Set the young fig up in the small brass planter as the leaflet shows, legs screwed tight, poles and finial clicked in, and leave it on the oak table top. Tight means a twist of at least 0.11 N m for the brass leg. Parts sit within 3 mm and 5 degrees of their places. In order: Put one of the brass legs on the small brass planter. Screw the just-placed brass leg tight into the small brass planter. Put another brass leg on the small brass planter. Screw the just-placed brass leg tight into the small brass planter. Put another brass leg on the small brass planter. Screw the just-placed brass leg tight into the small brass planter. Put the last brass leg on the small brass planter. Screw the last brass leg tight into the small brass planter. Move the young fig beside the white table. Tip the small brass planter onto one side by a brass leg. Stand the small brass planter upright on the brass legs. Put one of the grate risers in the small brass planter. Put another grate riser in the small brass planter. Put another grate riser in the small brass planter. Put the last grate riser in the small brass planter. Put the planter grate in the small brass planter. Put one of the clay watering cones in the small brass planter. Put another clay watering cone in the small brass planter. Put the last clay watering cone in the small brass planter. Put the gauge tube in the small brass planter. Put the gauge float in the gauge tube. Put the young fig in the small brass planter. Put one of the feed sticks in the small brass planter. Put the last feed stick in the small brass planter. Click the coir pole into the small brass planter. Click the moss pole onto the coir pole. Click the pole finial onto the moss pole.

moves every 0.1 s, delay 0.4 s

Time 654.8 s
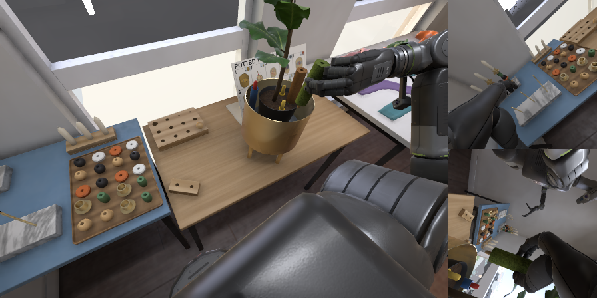C553 R553555353426538556438494422025t514526624i524566625m507566625r490543556l478542551e608583293 L360581247500600500536500407096t515531612i521376612m504375613r487375610l471379589e385547150 E464552

R498497521
R499505509500502500500
R499505503
R499501501500501500500
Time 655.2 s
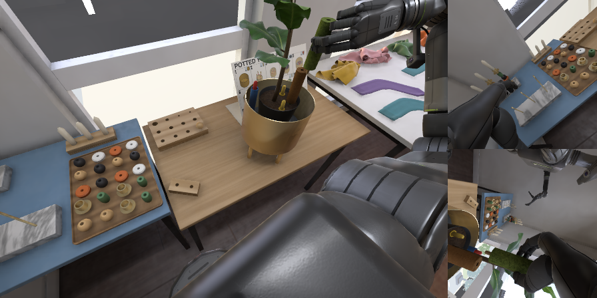C553 R555544372436543564428497430025t514526624i524566625m507566625r490543556l478542551e609568304 L361581247500600500536500407096t515531612i521376612m504375613r487375610l471379589e385547150 E464552

hold
hold
hold
hold
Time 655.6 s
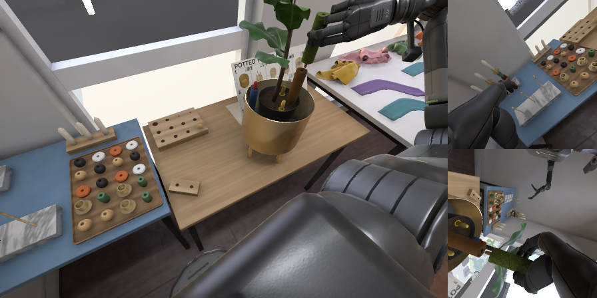C553 R555545376438544566426497432025t514526624i524566625m507566625r490543556l478542551e609568304 L361581247500600500536500407096t515531612i521376612m504375613r487375610l471379589e385547150 E464552

R498499501
R497499502
hold
hold
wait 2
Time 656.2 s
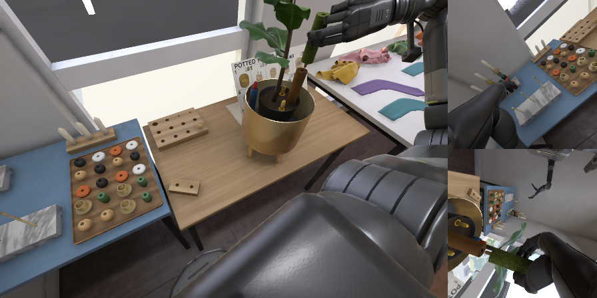C553 R555545376439543566426498433025t514526624i524566625m507566625r490543556l478542551e609568304 L361581247500600500536500407096t515531612i521376612m504375613r487375610l471379589e385547150 E464552

R498501501500500501500
R498503501
R498504501500500501500
R498504501
R499505501
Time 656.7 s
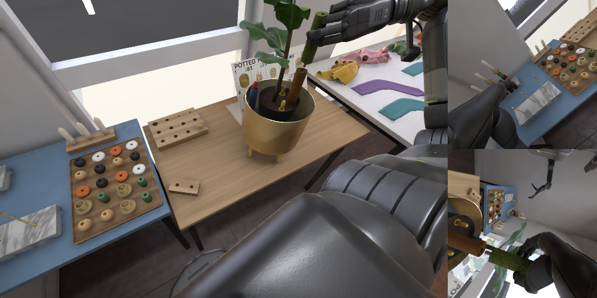C553 R554545376439543566426498433025t514526624i524566625m507566625r490543556l478542551e609568304 L361581247500600500536500407096t515531612i521376612m504375613r487375610l471379589e385547150 E464552

R499505501t504520494i498487496
R499505500
R499505500
R499505501
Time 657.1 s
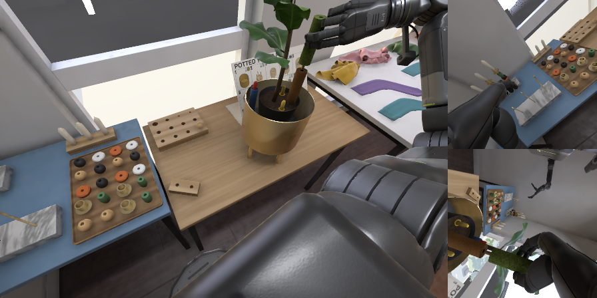C553 R554547377438543566426497433025t514526624i524566625m507566625r490543556l478542551e609570304 L361581247500600500536500407096t515531612i521376612m504375613r487375610l471379589e385547150 E464552

R498504501
hold
hold
hold
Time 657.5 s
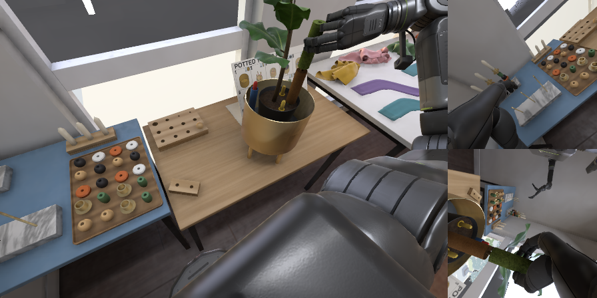C553 R554549376438542566426497433025t515526624i524566625m507566625r490543556l478542551e609571303 L361581247500600500536500407096t515531612i521376612m504375613r487375610l471379589e385547150 E464552

R499500501t504527491i497484495m499489496
R499502501t504530489i497482494m499487495
R499503501t504532488i497481494m499486495
R499504500m499487495
R499504500
R499504501
